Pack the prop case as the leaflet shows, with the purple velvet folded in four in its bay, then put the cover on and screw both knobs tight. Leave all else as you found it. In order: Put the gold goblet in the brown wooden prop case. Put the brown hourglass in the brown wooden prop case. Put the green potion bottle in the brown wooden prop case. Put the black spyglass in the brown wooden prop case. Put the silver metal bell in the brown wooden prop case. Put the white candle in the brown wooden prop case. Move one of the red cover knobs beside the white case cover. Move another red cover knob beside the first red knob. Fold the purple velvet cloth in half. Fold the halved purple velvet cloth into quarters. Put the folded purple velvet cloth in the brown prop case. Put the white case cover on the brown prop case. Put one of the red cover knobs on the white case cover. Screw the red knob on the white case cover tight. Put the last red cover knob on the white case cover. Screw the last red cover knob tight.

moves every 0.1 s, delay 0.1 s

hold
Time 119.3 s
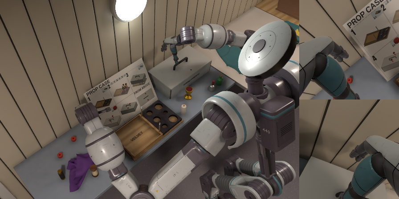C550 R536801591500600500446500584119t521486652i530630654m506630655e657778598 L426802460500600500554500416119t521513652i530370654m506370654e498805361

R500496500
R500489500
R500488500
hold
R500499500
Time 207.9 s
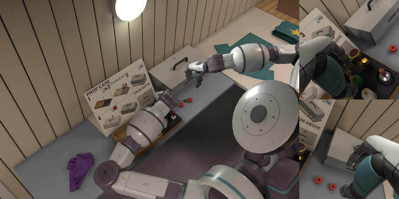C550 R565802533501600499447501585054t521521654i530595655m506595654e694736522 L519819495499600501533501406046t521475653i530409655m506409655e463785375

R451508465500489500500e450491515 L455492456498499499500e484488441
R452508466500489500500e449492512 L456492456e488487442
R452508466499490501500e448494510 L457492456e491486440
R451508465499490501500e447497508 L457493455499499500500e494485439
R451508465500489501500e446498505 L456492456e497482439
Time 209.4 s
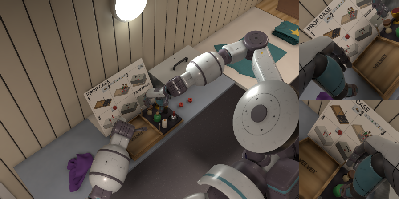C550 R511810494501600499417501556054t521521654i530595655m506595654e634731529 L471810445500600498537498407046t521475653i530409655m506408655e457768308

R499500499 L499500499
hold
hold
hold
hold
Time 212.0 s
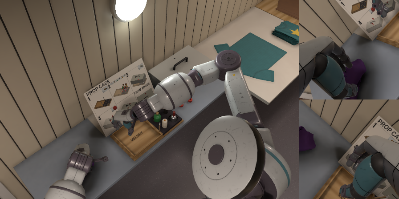C550 R470810455501600499417501556054t521521654i530595655m506595654e595731493 L430810406500600498537498407046t521475653i530409655m506409655e419768271

B500537501
B500536501
B500534500
B500532500
B500530500
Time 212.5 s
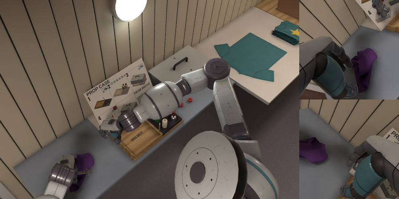C550 R455810442501600499417501556054t521521654i530595655m506595654e580731479 L416810392500600498537498407046t521475653i530409655m506408655e404768257

B500528500
B500525500
B501522500
L501500501 B501519500
B500516500
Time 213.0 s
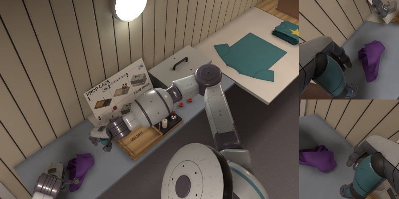C550 R445810432501600499417501556054t521521654i530595655m506595654e569731470 L406810383500600498537498407046t521475653i530409655m506409655e394768247

B500513500
B500509500
B500506500
hold
hold
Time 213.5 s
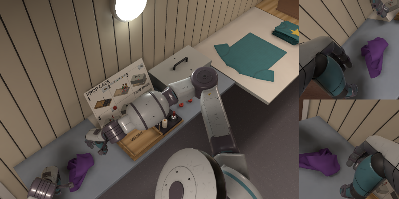C550 R441810429501600499417501556054t521521654i530595655m506595654e565731465 L402810379500600498537498407046t521475653i530409655m506409655e389768243

hold
R480512507496503495500
R460525514491507490500
R449532516489508487500e440512489
R449531517490508487500e439513485
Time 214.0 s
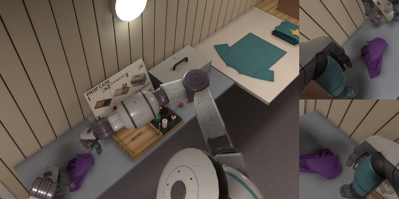C550 R431817432511599490422515560054t521521654i530595655m506595654e555733464 L403810379500600498537498407046t521475653i530409655m506409655e389768243

R451529517490508488500e440518482
R455530517491508489500e441525479
R464532513493507492500e452525480
R475532509496505495500
R488521505499502498500
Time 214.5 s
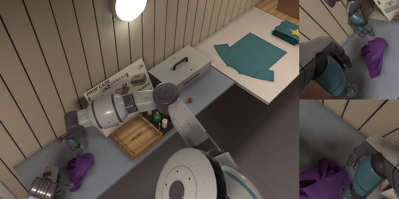C550 R409834439528591470436541565054t521521654i530595655m506595654e524744454 L402810379500600498537498407046t521475653i530409655m506409655e389768243

hold
R501499500501500501500
hold
R500501500
hold
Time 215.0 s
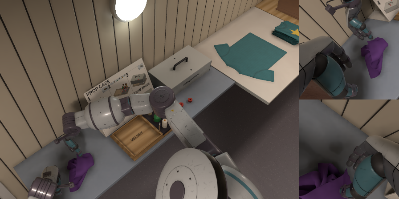C550 R407837439529591469437542565054t521521654i530595655m506595654e520748451 L403810379500600498537498407046t521475653i530409655m506409655e389768243

R500501501
R500501502
R500501501
hold
hold
R501513500
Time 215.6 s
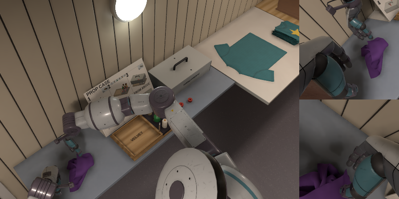C550 R407838440529591469437542565054t521521654i530595655m506595654e520748451 L402810379500600498537498407046t521475653i530409655m506409655e389768243

R502525501
R502527501
R501518501
R501510500e497502499
R500503500
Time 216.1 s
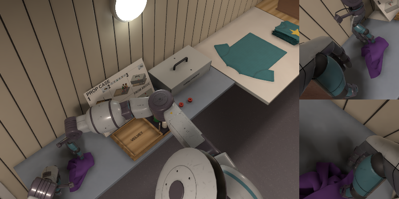C550 R408847440529591469437542565054t521521654i530595655m506595654e519754451 L402810380500600498537498407046t521475653i530409655m506408655e389768243

hold
Ri500501500
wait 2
R501500500i500502500
R501500499
hold
